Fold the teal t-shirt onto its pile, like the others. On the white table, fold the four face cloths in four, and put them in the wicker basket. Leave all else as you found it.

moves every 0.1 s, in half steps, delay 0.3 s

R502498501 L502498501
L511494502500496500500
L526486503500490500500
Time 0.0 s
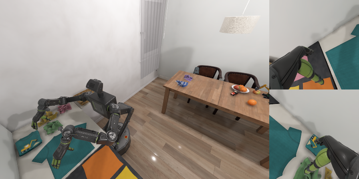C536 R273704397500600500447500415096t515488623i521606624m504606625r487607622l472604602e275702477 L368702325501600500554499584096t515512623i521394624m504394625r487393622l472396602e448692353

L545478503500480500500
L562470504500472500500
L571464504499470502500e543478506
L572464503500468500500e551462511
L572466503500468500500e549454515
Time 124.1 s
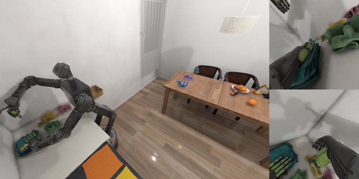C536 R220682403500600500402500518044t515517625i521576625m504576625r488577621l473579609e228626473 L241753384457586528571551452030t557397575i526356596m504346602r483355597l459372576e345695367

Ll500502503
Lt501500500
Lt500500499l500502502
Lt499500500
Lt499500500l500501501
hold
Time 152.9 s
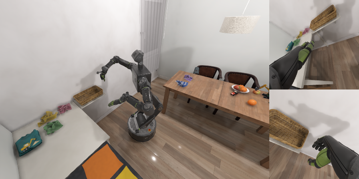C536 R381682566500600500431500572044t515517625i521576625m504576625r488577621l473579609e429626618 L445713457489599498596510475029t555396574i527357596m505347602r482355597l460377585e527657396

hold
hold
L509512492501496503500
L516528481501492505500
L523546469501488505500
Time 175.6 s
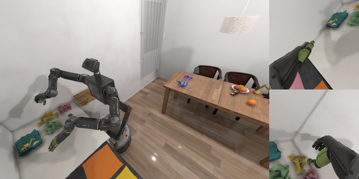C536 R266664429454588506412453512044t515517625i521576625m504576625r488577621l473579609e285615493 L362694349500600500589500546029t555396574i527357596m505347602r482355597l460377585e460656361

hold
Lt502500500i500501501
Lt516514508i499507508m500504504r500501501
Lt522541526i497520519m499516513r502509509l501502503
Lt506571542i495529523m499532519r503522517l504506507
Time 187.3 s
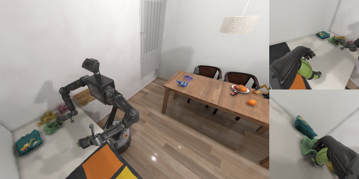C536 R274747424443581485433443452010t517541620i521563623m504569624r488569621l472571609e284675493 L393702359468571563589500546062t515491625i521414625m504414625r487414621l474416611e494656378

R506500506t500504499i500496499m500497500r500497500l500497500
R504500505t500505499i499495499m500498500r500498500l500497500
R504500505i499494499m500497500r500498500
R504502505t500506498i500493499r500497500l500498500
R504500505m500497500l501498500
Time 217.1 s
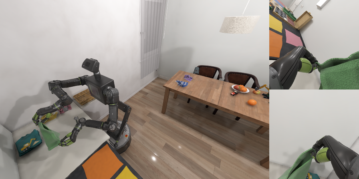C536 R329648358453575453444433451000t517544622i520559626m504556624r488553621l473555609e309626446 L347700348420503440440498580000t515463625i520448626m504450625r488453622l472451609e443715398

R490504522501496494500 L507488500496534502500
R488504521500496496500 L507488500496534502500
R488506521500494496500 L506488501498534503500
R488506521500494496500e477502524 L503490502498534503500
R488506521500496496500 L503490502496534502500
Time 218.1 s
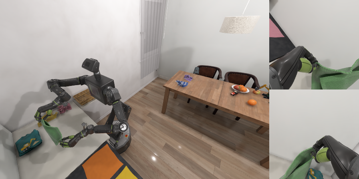C536 R324652367465579450443439445000t517544622i520559626m504556624r488552621l472554609e297628457 L349695350400498498498501600000t515464626i520449626m504450625r488453622l472451609e471698384

R490506522500496496500 L500486504492530486500
R490508522500494496500 L500486504492530486500e505440468
R488510521499494495500 L500486504492530486500e500438468
R488508521501496494500 L500486504493530484500
R488508521501496494500 L499488506493530484500
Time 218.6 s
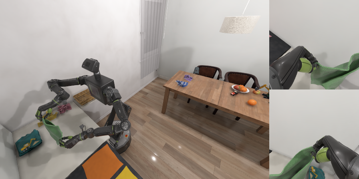C536 R321655372471581449443442442000t517544622i520559626m504556624r488552621l472554609e292632463 L350692351404511526527506596000t515464626i520449626m504450625r488453622l472451609e476684376

R488508521500494496500 L498486503492530486500
R488510521500494496500 L497486505492530486500e484474484
R490508522500496496500 L496486507493530484500
R490508522500496496500 L495488509493530484500
R488510521500494496500 L495488509492530486500
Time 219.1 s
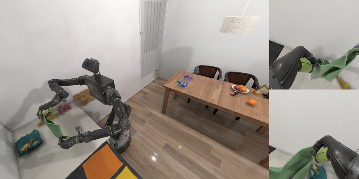C536 R318658377477582448443445439000t517544622i520559625m504556624r488552621l472554609e287635470 L350690353417526550553507585000t515464626i520449626m504450625r488453622l472451609e476670369

R488510521500494496500 L495488509492530486500
R488510521501496494500 L493486508492530486500
R488510521501496494500 L495486509490528485500
R490510522500494496500e490502533 L496486511485518487500
R490510522499494495500 L497486512477504489500
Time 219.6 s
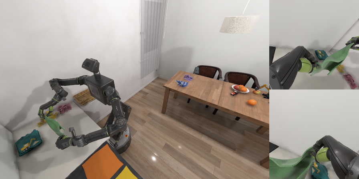C536 R316661382483583447444448436000t517544622i520559625m504556624r488552621l472554609e283638478 L350688355438540568575504566000t515464626i520449626m504450625r488453622l472451609e469665365

R490508522499496495500 L498484515471496490500
R490510522500496496500 L499482518470492492500
R489512519500494496500 L499484518470492492500e506448497
R489512519500494496500 L497484517468492491500
R488512521500496496500 L495484516467492493500
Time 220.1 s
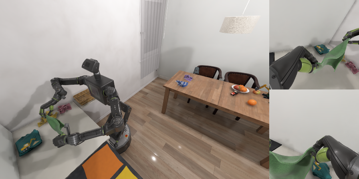C536 R313664387490584447444451433000t517544622i520559625m504556624r488552621l472554609e280640487 L349686357452558566582504557000t515464626i520449626m504450625r488453622l472451609e466659363

R488512521501496494500 L496488519467492493500
R489510519501494494500 L498486520468492491500
R491512520500494496500 L497486521468490491500
R491512520500496496500 L496486519468490491500
R490510517500496496500 L495488516472492493500
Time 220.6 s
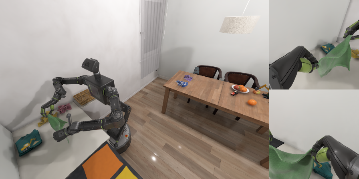C536 R310668391496585447445454430000t517544622i520559625m504556624r488552621l472554609e278643496 L349683360453578542578515560000t516464626i520449626m504450625r488453622l472451609e467646362

R493506512 L495490509481494496500
hold
L501498503
hold
hold
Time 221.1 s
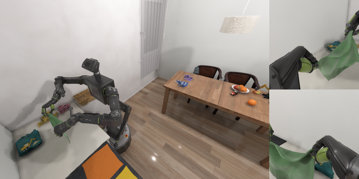C536 R307671396501585447446456428000t517544622i520559625m504556624r488552621l472554609e278645504 L348681363456588517575526561000t516463626i520449626m504450625r488453622l472451609e464643362

hold
hold
hold
hold
hold
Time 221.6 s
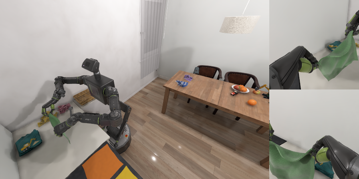C536 R307671396501585447446456428000t517544622i520559625m504556624r488552621l472554609e278645504 L348681363456588516575526561000t516463626i520449626m504450625r488453622l472451609e464643362

R497504510501498498500 L499494509486498496500
R493510517500496496500 L495490516474494492500
R488514521500494496500 L492486521468490491500e463486492
R488512521500494496500 L492488521468490491500e460482493
R488512521500494496500 L492488521467490493500
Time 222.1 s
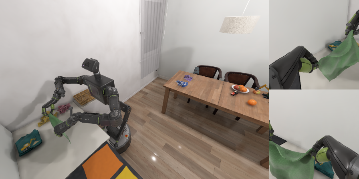C536 R307671396502585448446457428000t517544622i520559625m504556624r488552621l472554609e278645504 L348681363457589513574527561000t516463626i520449626m504450625r488453622l472451609e464643361

R491514520500496496500 L492488518470492492500
R494510515500496496500 L494488515474494492500
R497508510 L496494511482494494500
L500496507489496498500
hold
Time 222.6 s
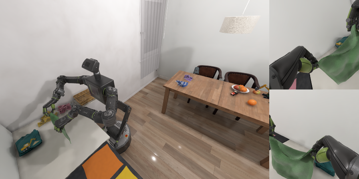C536 R304675401508585448448459425000t517544622i520559625m504555624r488552621l472554609e278647513 L346678367464592483572539558000t516463625i520448626m504450626r488453622l472451609e453639360

hold
hold
hold
R501498503
hold
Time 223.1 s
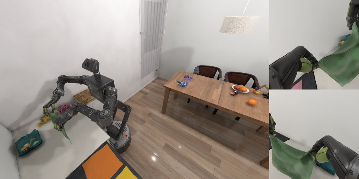C536 R303677402510585449448460424000t517544622i520559625m504555624r488552621l472554609e278648515 L345677368467590473571543556000t516463625i520448626m504450626r488453622l472451609e448638359

hold
hold
hold
hold
L502498501
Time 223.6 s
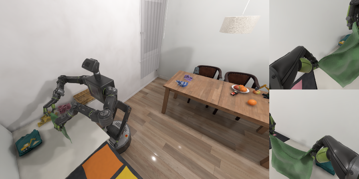C536 R303677402510585448448460424000t517544622i520559625m504555624r488552621l472554609e278648516 L345677368467591474571542556000t516463625i520448626m504450626r488453622l472451609e448638359

hold
hold
hold
hold
R505506503 L506508501
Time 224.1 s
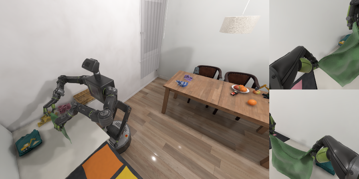C536 R303677402510585448448460424000t517544622i520559625m504555624r488552621l472554609e278648516 L345677368467591474571542556000t516463625i520448626m504450626r488453622l472451609e448638359

R506518506 L510518503
R508532509 L514530504
R508540509 L517538503
R504542505 L514542499
R499538497e500512496 L507538492e504516500
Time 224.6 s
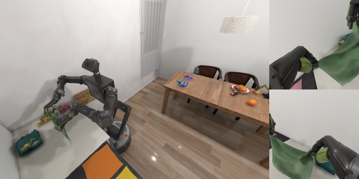C536 R304679403510585448448460424000t517544622i520559625m504555624r488552621l472554609e278649516 L346679368467591474571542556000t516463625i520448626m504450626r488453622l472451609e449639359

R490534485 L494534483
R482530476 L484530477
R477528473 L478528474
R477526473500500500500 L478526471
R478526474 L479526472500500500500
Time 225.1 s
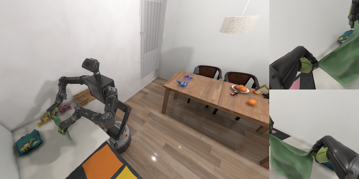C536 R304689402510585448448460424000t517544622i520559625m504555624r488552621l472554609e279653515 L347689366467590473571543556000t516463625i520448626m504450626r488453622l472451609e450645359

R477528475 L478528474
R479528476 L478530474
R480530475 L480532475e481514501
R480530475 L480530475e481514501
R479530476 L480530475e481514501
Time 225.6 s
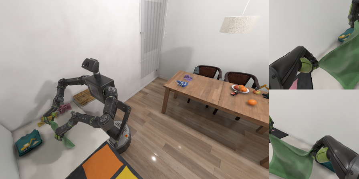C536 R297698395510585449448460424000t517544622i520559625m504555624r488552621l472554609e279657510 L341698358467591474571542556000t516463625i520448626m504450626r488453622l472451609e447650359

R480530475 L480530475
R480530475 L480530475
R480530475 L482532476
R479530476e504514472 L482532476
R481532477e504512472 L482532476
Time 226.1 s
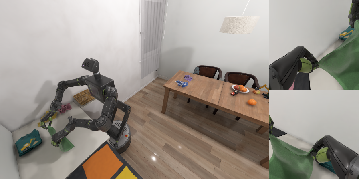C536 R291706387510585449448460424000t517544622i520559625m504555624r488552621l472554609e279661504 L335707351467591474571542556000t516463625i520448626m504450626r488453622l472451609e442654359

R481532477 L479532476
R481532477 L482532476
R481530477 L482528476
R485524482 L486524480
R491516488 L491516488e482506503
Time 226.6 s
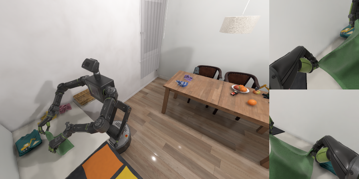C536 R285716380510585449448460424000t517544622i520559625m504555624r488552621l472554609e280665497 L329716344467591474571542556000t516463625i520448626m504450626r488453622l472451609e436659360

R496506495 L496508495
R500500500 L500500500
hold
R502498501
hold
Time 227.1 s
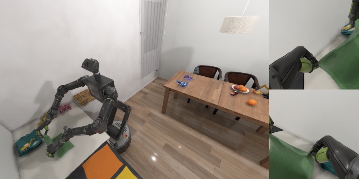C536 R281722376510585449448460424000t517544622i520559625m504555624r488552621l472554609e282669493 L325722339467591474571542556000t516463625i520448626m504450626r488453622l472451609e432662361

L502498501
hold
R503498499
hold
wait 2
R507500508 L507500508
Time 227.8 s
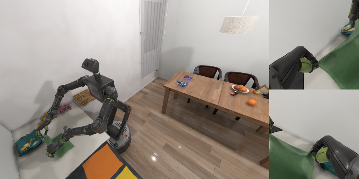C536 R281722376510585448448460424000t517544622i520559625m504555624r488552621l472554609e282669492 L325722339467591474571542556000t516463625i520448626m504450626r488453622l472451609e432662361

R510504515497500501500 L512504519499500502500
R514510524496502502500 L519510527498500503500
R516512528496502502500 L524512535495500504500
R520514530496502502500 L526512538495500504500
R517516531495502501500 L525514537497500505500
R515520530495502501500 L523520536497500505500e513520505
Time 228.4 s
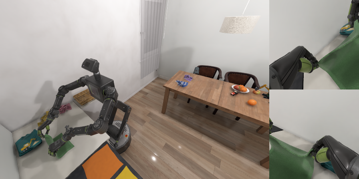C536 R283723378509584447448459425000t517544622i520559625m504555624r488552621l472554609e282672495 L327724342466590473571543556000t516463625i520448626m504450626r488453622l472451609e434665361

R513524529494502503500 L521522535497500505500
R513524526 L520524537497502505500
R513526526496502502500 L521526535496500502500
R511524525494502503500e515528522 L522524534495500504500
R513526526494502503500 L519524534497500505500
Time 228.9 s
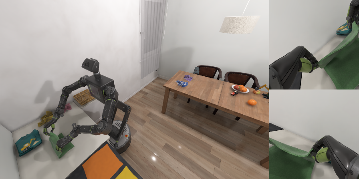C536 R287728386506582443448454428000t517544622i520559625m504555624r488552621l472554609e285680504 L333728352462587470568549554000t516463625i520448626m504450626r488453622l472451609e439671363

R512528523495502501500 L519528534497500505500
R510530522496502502500 L519528532497500505500
R511530520496502502500 L517532531495500504500e505526512
R511528520495502501500 L516530528495500504500e500522512
R511524518495502501500 L512526523
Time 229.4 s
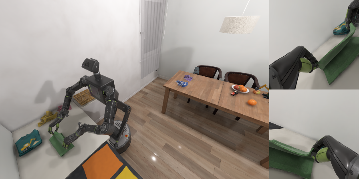C536 R289736392504579439447450431000t517544622i520559625m504555624r488552621l472554609e289688511 L338736361458585467566553553000t516463625i520448626m504450626r488453622l472451609e442679366

R506516513 L510518515498500503500
R503506506499500502500 L507508508
hold
L502498501
hold
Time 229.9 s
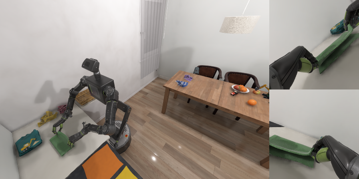C536 R291743397501577436447447434000t517544622i520559625m504556624r488552621l472554609e295695515 L341743367455582464564557551000t516463625i520448626m504450626r488453622l472451609e443685369

hold
hold
hold
R502498501 L503498499
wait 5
R502504501 L502504501
R502512501 L502512501
R502516501 L502516501
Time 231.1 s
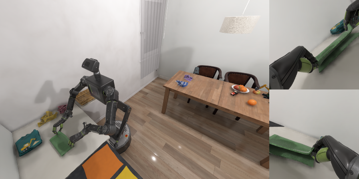C536 R291743397501577436447446434000t517544622i520559625m504556624r488552621l472554609e295695515 L342743367455582464564557551000t516463625i520448626m504450626r488453622l472451609e444686369

R502516501 L502516501
R502514501 L502516504
R502514501m500497499 L503514502
R500506500t499508497i500490497m500499500r500502500l500502500 L500504500t501481493i500510496m500502498r499497500l500497500
R498496496t498495501i501499499m500504501r500508500l500506500 L497498498t500491497i501502498m500498499r500493500l500493500
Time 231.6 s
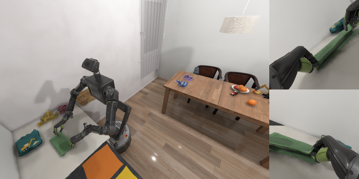C536 R291747397501577436447446434000t517544622i520559625m504556624r488552621l472554609e297698515 L342747367455582464564557551000t516463625i520448626m504450626r488453622l472451609e443687370

R495492493t498486502i501505500m500509501r500512500l500510500 L494494494t499507499i501487501m500487500r500487500l501487500
R495492493t498486502i500504499m500508501r500509500l501507500 L494494494t499501499i500496499m500494500r500492500l500494500
R496492495t499482502i500511501m500511501r500510500l500509500 L494492494t499515500i500484499m500484500r500490500l500485500
R498492496t500489500i500508500r500508500l500509500 L496492495i500489499r500487500
Rt500494500l500508500 L498492499i500490500m500491500r500490500l500489500
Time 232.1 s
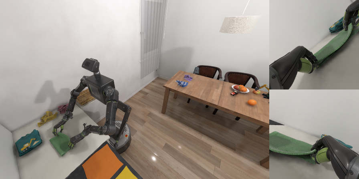C536 R291748395501577436447446434010t516536623i521561625m504561625r488561621l472562609e298699514 L341748367455582464564557551006t516463624i521442626m504442625r488444622l473442609e443688371

R500496500l500505500 Lt500506500i500497500r500493500l500495500
L502498501t500504500
Rt500499500r500501500 Lt500505500r500498500l500498500e496494495
R505498507 L509498505
R511496518t500498500i500502500m500502499r500502500l500502500e495492513 L516498512t499506500i500498500m500498500r500498500l500498500
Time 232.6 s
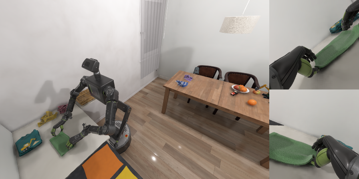C536 R290747395501577436447446434031t515524624i521570625m504570626r488570621l473572609e297698513 L340747366455582464564558551030t515475624i521430625m504430625r487430622l472428609e442688370

R515494530 L528498519
R517492535t500497500i500502500m500503500r500502500l500503500 L535496523t499506500i500498500m500497500r500498500l500498500
R516490537 L536490521
R514484536i500502500r500502500l500502500 L533484519t500506501i500498500m500498500r500498500l500498500
R510478534m500501500 L532478516t500503501
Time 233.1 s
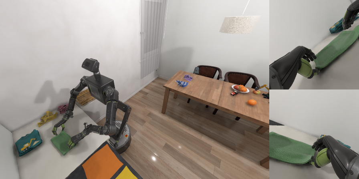C536 R292746399501577436447446434035t515522624i521572625m504572625r488572621l473574609e297697516 L344747369455582464564557551035t515478624i521428625m504428625r487428622l472426609e444687370

R507472532t500498500i500502500m500502500r500502500l500502500 L531472514t501500500i500498500m500499500r500498500l500498500e523482492
R508470530r500501500l500501500 L530468513t500497500m500499500
R508470530r500501500l500501500 L529468510i500499500m500499500
R507476525 L523476509
R506482517 L518482506
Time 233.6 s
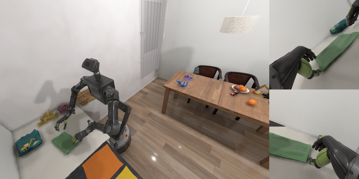C536 R294741408501577436447446434040t515520624i521574625m504574625r487575621l472577609e295693525 L352742373455582464564558551042t515483624i521426625m504426626r487425622l472423610e451685369

R504490509 L510490503
hold
hold
hold
R502496501
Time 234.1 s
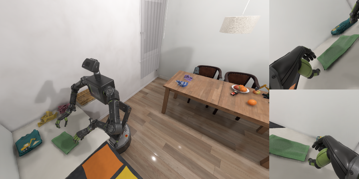C536 R296737413501577436447446434041t515519624i521575625m504575625r487576621l472577610e294688530 L357737375455582464564557551041t515481625i521425625m504425626r487425622l472423610e456682368

R505496496502492504500t500499500i500502500m500501500r500501500l500501500 L505496499t500501500l501499500
R509494484507480508500 L514490492501500498500
R513492478510470510500t500498500i500502500m500502500r500502500l500502500 L525482485i500499500m500499500r500499500
R514492476512468511500 L535476476504500498500
R514492476512468511500t500497500i500502500m500502500r500503500l500503500 L539472472505500496500t500501500i500498500m500498500r500498500l500499500
R517492475512466511500m500502500r500502500 L542470471i500499500m500499500r500499500e547456495
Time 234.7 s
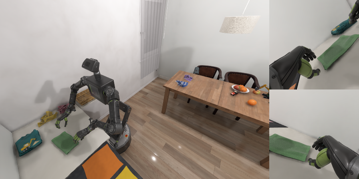C536 R296737411503578438453446430043t515518624i521576625m504576625r487576621l472578610e293687529 L358736374455582465565557551041t515482625i521425625m504425626r487425622l473422610e458682368

R517492475512466511500t500497500i500503500m500503500r500503500l500503500 L542472471502500497500t500502500i500499500m500499500r500499500l500499500
R517490475512468511500 L542472471503500495500
R517490475512468511500t500498500i500502500m500502500r500502500l500502500 L542470471503500495500i500499500m500499500r500499500l500499500
R515492474514468512500 L541472473504500498500
R515492474514466512500t500498500i500502500m500502500r500502500l500502500 L541472473504500498500t500501500i500499500m500499500r500498500l500498500
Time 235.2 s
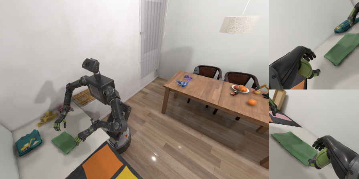C536 R301736405512586450484452414049t515515624i521579625m504579625r487579621l472581610e285678519 L368730367458584467566554552044t515483625i521424625m504423626r487423622l473421610e470672367

R515490474511466513500 L540472470503500495500r500499500
R516492477511468513500t500497500i500503500m500502500r500502500l500502500 L539472472503500495500t500501500i500498500m500499500r500499500
R516492477512468511500r500502500 L539470472502500497500r500499500
R517492475512468511500t500497500i500502500m500502500r500502500l500502500 L541470473504500498500t501501500m500498500l500499500
R517492475512466511500r500502500 L541472473504500498500
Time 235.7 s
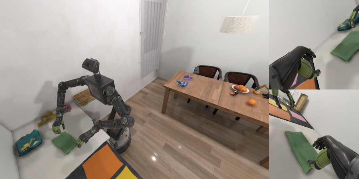C536 R305735398515592464516462409054t515513624i521581625m504582625r487582621l472585610e279662501 L379723359462587470568549554046t514484625i521422625m504422626r487421622l473419610e483662371

R517492475514466512500t500498500i500502500m500503500r500502500l501502500 L539472472502500497500t500502500i500499500r500499500l500499500
R517492475514468512500r500502500 L539472472503500495500
R520498474512468511500t501498500i500503500m500503500r500502500l500502500 L536474474r500499500l500499500
R524510470511468513500e529500434 L527478481501500498500
R526518467511468513500t500497500r500502500l500501500e536512426 L518486489501500498500
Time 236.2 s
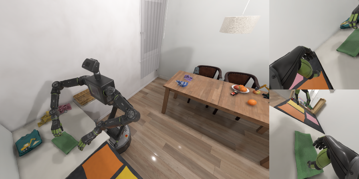C536 R309734392513597479547475415060t514509624i521584625m504584625r487585621l472587610e281649482 L390716351464589472570545555049t515485625i521421625m504420626r487420622l473418610e495654378

R527522465512468511500
R527522465512468511500t500498500i500502500m500502500r500502500l500503499
R528522468512466511500
R523522476508474509500
R510524490e523534476
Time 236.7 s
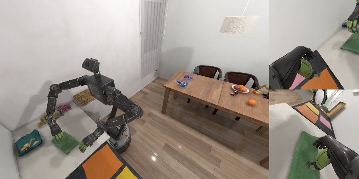C536 R315737384506600493572491432066t515506624i521587625m504587625r487587621l472589609e290648463 L396712346466591474571542556051t515486625i521420625m504420626r487420622l472417610e501650383

R502526501e506536497
R497526505500500500500e505534499
R498522503e507528500
R501518503e505526499
R502512501e504520500
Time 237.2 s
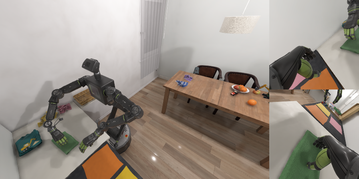C536 R319744378500600500584500445068t515506624i522589625m503589625r487589621l472591609e299656452 L396712346467591474571542556051t515486625i521420625m504420626r487420622l472417610e500650383

R501512503e504518500
R499508502e504514500
hold
hold
Ri499500500m501500500
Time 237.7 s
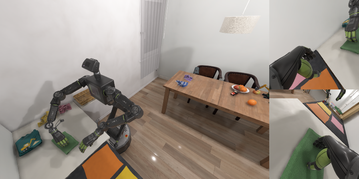C536 R319749378500600500584500446068t515506624i522589625m503589625r487589621l472591609e300662453 L396712346467591474571542556051t515486625i521420625m504420626r487420622l472417610e500650383

Rt500499500
Rt500499501
hold
R497500505 L498496503
Rt500499500
Ri500498501r500497500l500497501
Rt500505500i500495501m500498500r500494500l500494501
Rt500512500i500492500m500496500
